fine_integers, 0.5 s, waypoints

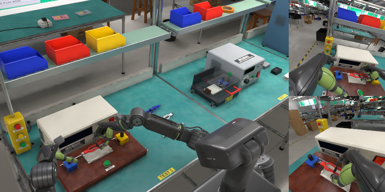R 609 94 96, -11 64 -76, 99 17 0, 20, tips 15 23 124, 15 71 125, 6 45 63, -10 43 56, -22 42 51. L 529 282 228, 23 -71 -66, -95 -32 1, 96, tips 15 12 123, 21 -106 124, 4 -106 125, -13 -107 122, -28 -104 102. Camera -169 511 1021, 61 -52 -60, -62 -78 5
60881,9383,9586,-16371,-19410,-5983,1991,1462,2313,12419,1470,7089,12514,618,4518,6301,-976,4324,5562,-2218,4213,5103,52941,28189,22834,20309,-14474,9011,9600,1502,1195,12310,2112,-10563,12425,397,-10616,12531,-1257,-10692,12153,-2815,-10435,10223

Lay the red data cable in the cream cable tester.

60986,9586,7965,-16354,-19458,-6047,453,1762,4820,11705,1830,4646,11793,619,4441,6268,-989,4258,5579,-2188,4218,5115,52933,28195,22840,20305,-14489,9020,9600,1501,1195,12310,2112,-10562,12425,397,-10616,12531,-1257,-10692,12153,-2815,-10435,10223
